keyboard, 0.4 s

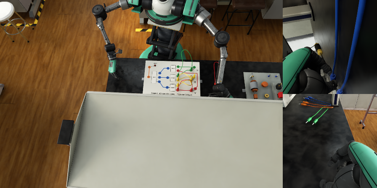R -259 1332 723, 48 85 -22, -42 0 -91, 19, tips 15 23 124, 15 70 125, 6 44 75, -10 40 66, -21 39 60. L 563 1382 460, 84 55 -1, 0 1 100, 0, tips 15 -36 124, 16 -59 126, 6 -45 63, -10 -42 56, -22 -42 51. Base. Camera 1396, -8 92 39, 100 8 0

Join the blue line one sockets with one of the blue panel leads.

L> a14 r31 s18 k6 j9 x1 thumb -1 9 3 index -2 -8 3 middle 0 -1 0
